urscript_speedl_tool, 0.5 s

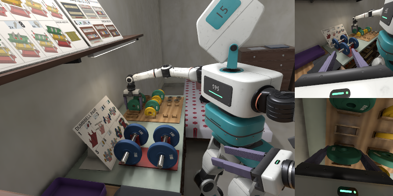R -176 639 1295, 0 100 0, 96 0 -27, 119. L 201 410 428, -59 30 75, 78 0 62, 64. Base. Camera 695, -4 40 92, 99 10 0

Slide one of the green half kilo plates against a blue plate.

speedl(in_tool([-0.090, 0.017, -0.146, 0.26, -0.01, -0.02]), a=5) # right
rq_move(46) # right
speedl(in_tool([0.000, 0.000, 0.000, 0.00, 0.00, 0.00]), a=5) # left
rq_move(128) # left
set_base([0.000, 0.000, 0.000])
